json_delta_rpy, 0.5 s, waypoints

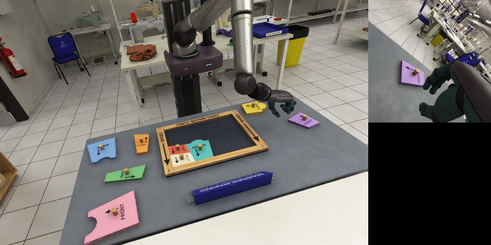R 517 279 930, 10 30 -95, 2 95 31, 23, tips 15 27 124, 24 65 125, 6 65 125, -10 40 67, -21 40 60. Base. Camera 1116 -211 1431, -80 11 -59, 22 97 -12

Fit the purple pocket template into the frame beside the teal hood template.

{"arm": {"position": {"x": -7.2, "y": 112.7, "z": -17.2}, "rotation": {"roll": -12.5, "pitch": 3.2, "yaw": 27.4}, "thumb": {"thumb_x": -0.1, "thumb_y": 0.1, "thumb_z": 0.0}, "index": {"index_x": 0.0, "index_y": 0.1, "index_z": 0.0}, "middle": {"middle_x": 0.0, "middle_y": -0.5, "middle_z": -0.1}, "ring": {"ring_x": -0.1, "ring_y": -0.3, "ring_z": -0.4}, "little": {"little_x": 0.2, "little_y": 0.0, "little_z": 0.2}}}
